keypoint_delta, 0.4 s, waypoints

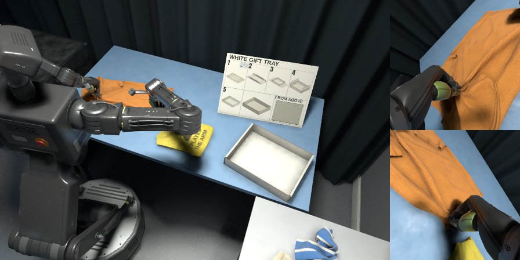R -183 1061 976, 2 98 -21, -10 21 97, 0, tips 13 44 124, 22 50 126, 5 54 128, -12 47 122, -27 49 109. L -492 1049 1069, -1 100 -1, -51 -1 -86, 0, tips 13 -42 125, 22 -51 126, 2 -52 127, -13 -47 122, -28 -49 110. Base. Camera 1892, 1 78 63, 100 -1 0

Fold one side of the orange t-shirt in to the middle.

R500500500t506535481i496479489m500485492r500500500l500500500 L500486507501501499500501500t508458478i496523488m503513493r500500500l500500500 B500500500
